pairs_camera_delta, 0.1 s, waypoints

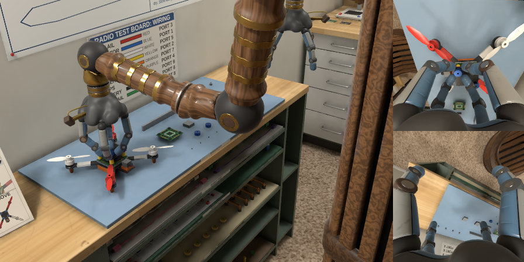R 342 -268 1546, 4 87 49, -83 30 -47, 195, tips 0 -110 179, 109 0 179, 0 109 179, -109 0 179. L -253 55 1226, 4 87 49, -99 9 -8, 28, tips 0 24 179, 24 0 179, 0 -24 179, -24 0 179. Base. Camera 1598, -3 -87 -49

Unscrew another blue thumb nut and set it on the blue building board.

R: position x=+0 y=+0 z=+1 | L: position x=+0 y=+0 z=+0 rotation rx=+1.2 ry=+18.7 rz=+10.6 grip=-5 thumb thumb_x=+0 thumb_y=-4 thumb_z=+0 index index_x=-4 index_y=+0 index_z=+0 middle middle_x=+0 middle_y=+4 middle_z=+0 ring ring_x=+4 ring_y=+0 ring_z=+0 | base forward=+0 left=+0 turn_left=+0.0
